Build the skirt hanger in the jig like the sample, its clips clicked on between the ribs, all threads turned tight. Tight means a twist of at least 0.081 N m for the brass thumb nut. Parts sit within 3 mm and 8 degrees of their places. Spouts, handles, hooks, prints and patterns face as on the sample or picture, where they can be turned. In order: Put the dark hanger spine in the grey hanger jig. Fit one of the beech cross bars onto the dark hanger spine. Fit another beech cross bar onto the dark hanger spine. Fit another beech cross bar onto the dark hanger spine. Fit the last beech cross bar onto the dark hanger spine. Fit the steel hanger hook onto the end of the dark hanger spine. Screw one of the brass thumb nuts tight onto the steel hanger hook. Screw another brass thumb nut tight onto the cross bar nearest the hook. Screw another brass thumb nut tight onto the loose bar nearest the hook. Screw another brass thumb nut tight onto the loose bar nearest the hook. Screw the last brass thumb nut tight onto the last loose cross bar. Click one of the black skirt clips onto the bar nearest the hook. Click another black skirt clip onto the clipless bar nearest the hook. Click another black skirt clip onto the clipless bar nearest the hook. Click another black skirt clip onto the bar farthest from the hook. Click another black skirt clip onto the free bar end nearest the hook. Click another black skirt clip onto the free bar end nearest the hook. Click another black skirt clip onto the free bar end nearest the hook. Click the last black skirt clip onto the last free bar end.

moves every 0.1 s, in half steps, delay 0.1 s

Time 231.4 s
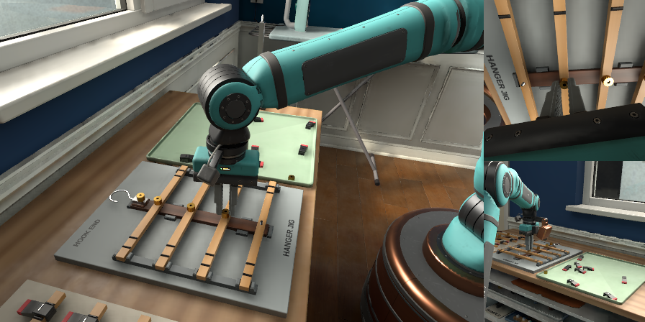C533 R497605366500600500401500517013

R503502501500622500500
R503502501500616500500
R504502502500580500500
R503502502500540500500
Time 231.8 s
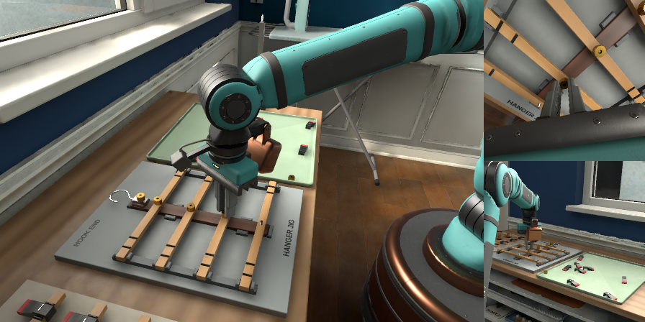C533 R497605366500600500439500579013

hold
hold
hold
R502496501
hold
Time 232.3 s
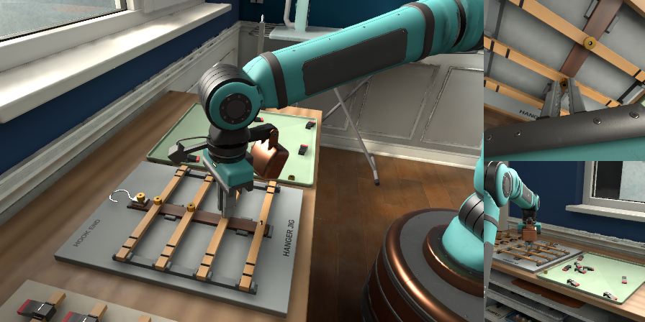C533 R497605366500600500454500589013

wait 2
R504498502500502500510
R504500502500496500500
R504502502500456500500
R502500501500410500500
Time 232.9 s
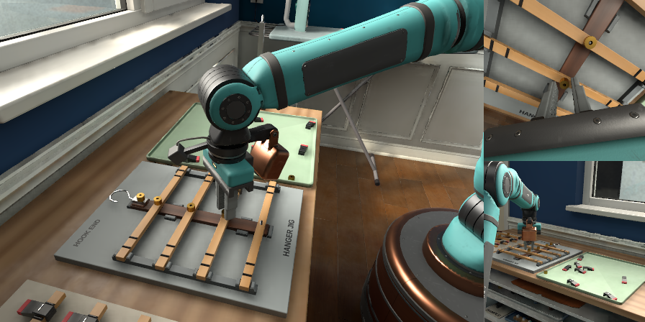C533 R497605366500600500452500588023

R502498501500380500500
R502498501500370500500
R501498502500366500500
R501498502500366500500
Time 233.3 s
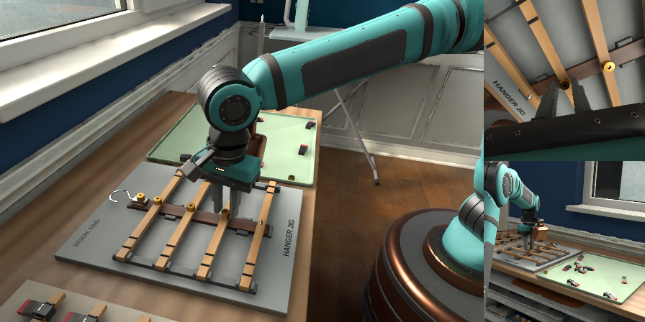C533 R497606366500600500406500534023

R502498501500366502500
R502498502500366502500
R504496503500366502500
R502498501500366500500
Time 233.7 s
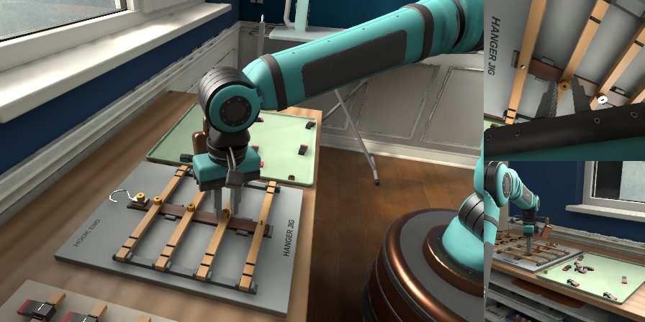C533 R497606366500600500412500453023

R502498501500366500500
R501498501500366500500
R501498502498368501500
R503498501498368501500
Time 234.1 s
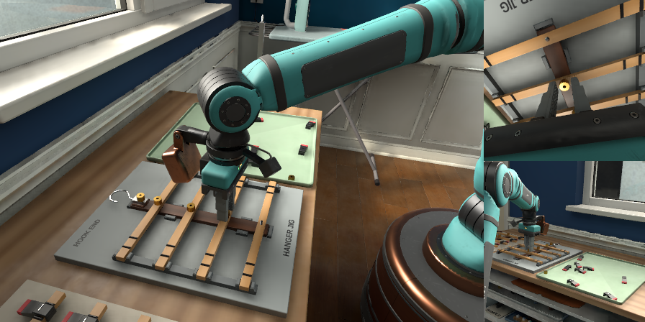C533 R497606366500600500476500403023

R502498502500366500500
R502496502500366500500
R501496502500366500500
R502498501500366500500
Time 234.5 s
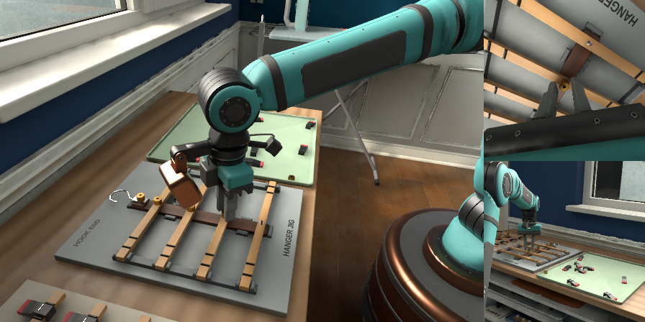C533 R497606366500600500555500417023

R502498501500366500500
R503498500500366500500
R503498501498368501500
R502498501498368500500
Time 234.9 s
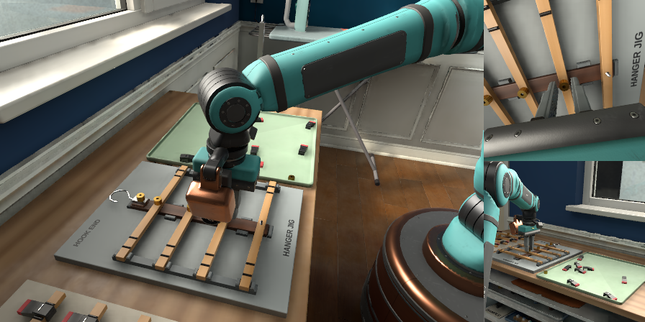C533 R497606366500600500599500485023

R502498502500366500500
R502498502500366500500
R501498503500366500500
R501498503500366500500
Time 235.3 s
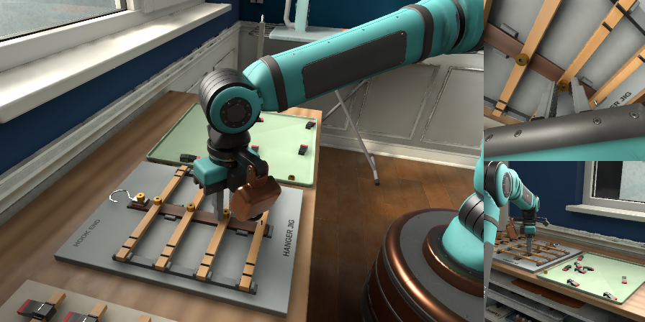C533 R497607366500600500578500563023

R501498501500366500500
R503498501500374500500
R503496501500414500500
R502496502500456500500
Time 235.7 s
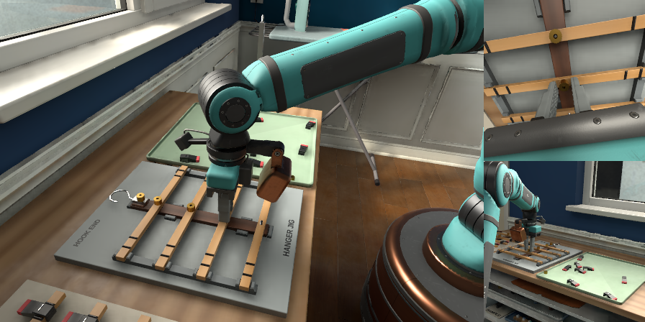C533 R497607366500600499509501600023

hold
hold
hold
R502496500500502500487
hold
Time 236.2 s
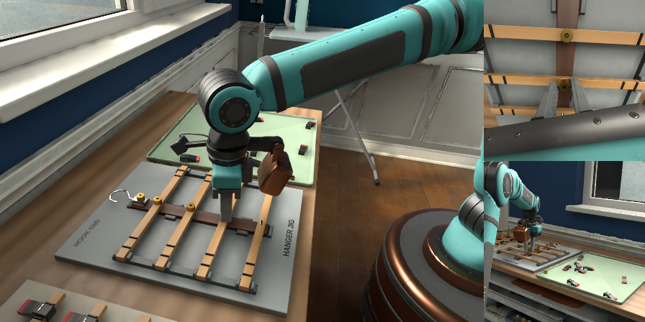C533 R497607366500600500497500600023

hold
R502498502
R502498502500508502500
R502498502500546500495
R502498502500590500500
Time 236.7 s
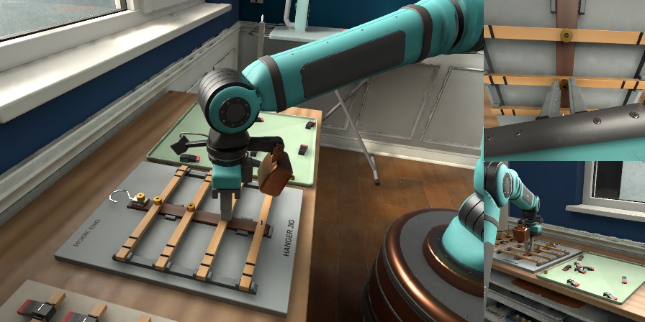C533 R497607366500600500499500600014

R500498502500620500500
R500498502500630500500
R501498502500632500500
R501498502500634500500
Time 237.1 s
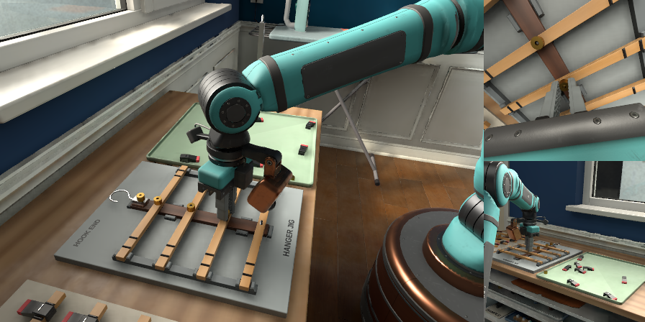C533 R497607366500600500559500581014

R501498501500634500500
R503498502500634500500
R503498503500634500500
R502498502500634500500
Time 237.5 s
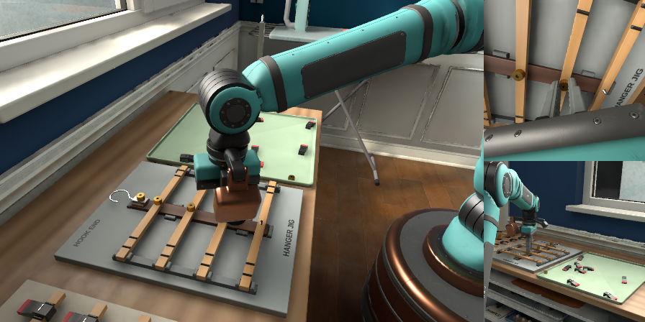C533 R497607366500600500599500511014

R502498502500634500500
R503498501500632500500
R503498501500632500500
R503498500499634499500
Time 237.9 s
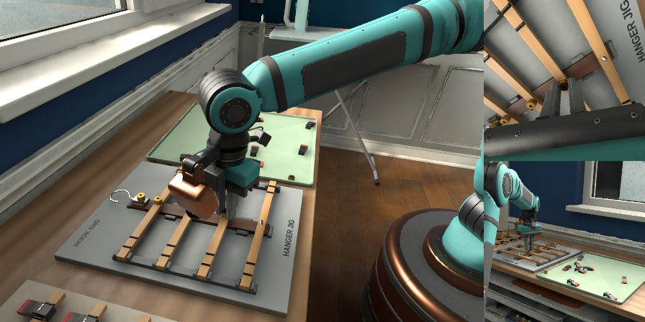C533 R497607366500600500575500433014

R502498501498634499500
R502498501498634499500
R502498500500634500500
R502498500500634500500
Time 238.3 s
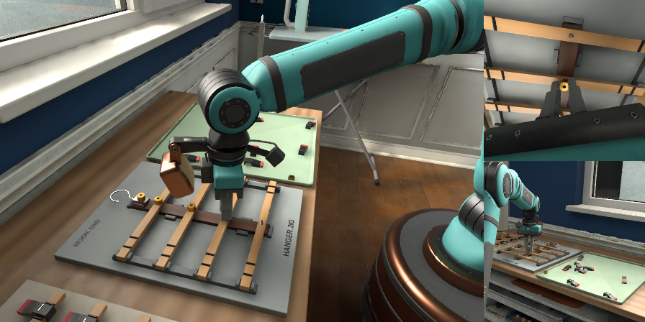C533 R497607366500600500501500400014

R502498502500632500500
R503498501500632500500
R503498500500634500500
R501498501500634500500
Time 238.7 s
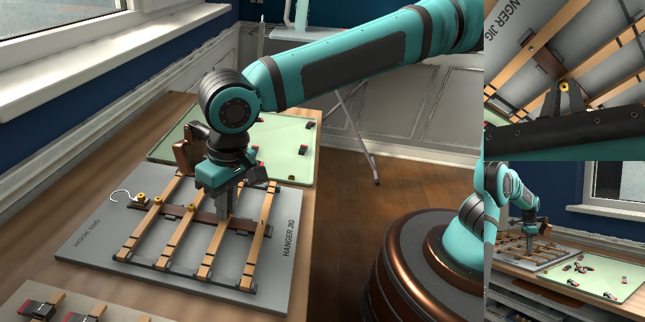C533 R497607366500600500427500432014

R502498501500634500500
R502498501500634500500
R502498500500634500500
R502498500500632500500
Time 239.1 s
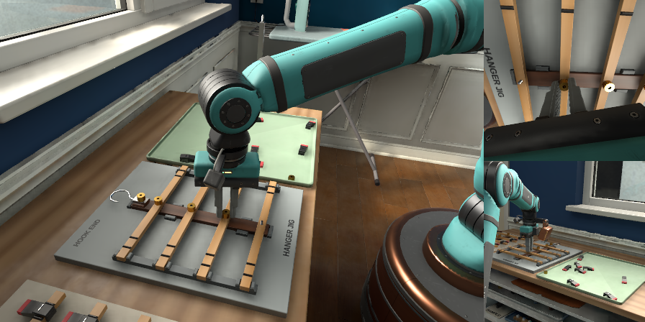C533 R497607366500600500402500519014

R500498500500632500500
R500498500500626500500
R500498500500588500500
hold
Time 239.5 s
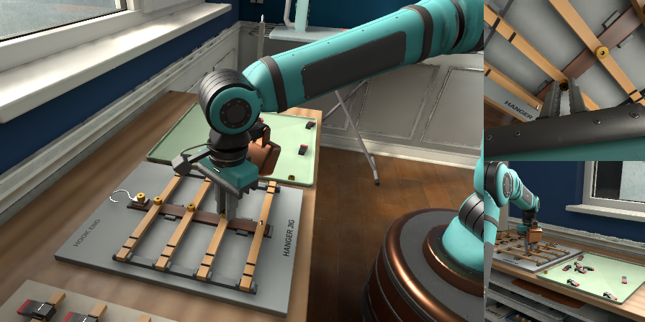C533 R497607366500600500438500579014

R502498501500512500500
hold
hold
R502498501500502500510
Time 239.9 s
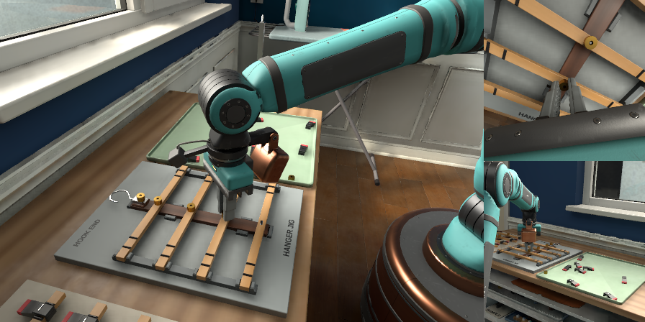C533 R497607366500600500455500589014

R502498501500496500508
R502498501500456500500
R501496503499410502500
R502496501499378502500
